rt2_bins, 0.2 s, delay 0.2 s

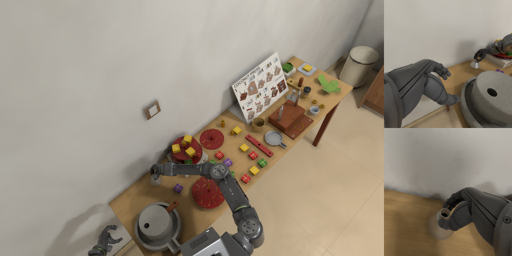R 708 -109 832, 10 46 -88, 98 -22 0, 27, tips 13 18 105, 20 58 106, 5 59 105, -9 34 55, -18 33 50. L 508 212 985, -5 -61 -79, -99 10 -2, 48, tips 13 -10 105, 20 -71 106, 6 -70 105, -9 -34 56, -18 -32 50. Base. Camera -59 49 2257, 49 -31 -81, -65 -75 -11

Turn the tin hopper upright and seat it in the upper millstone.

0 128 128 128 128 128 128 233 128 129 128 128 126 128 128 129 128 128 128 128 128 128 128 127 110 138 103 129 148 117 128 129 128 128 129 128 128 128 128 128 128 128 128 128 128 128 128 128
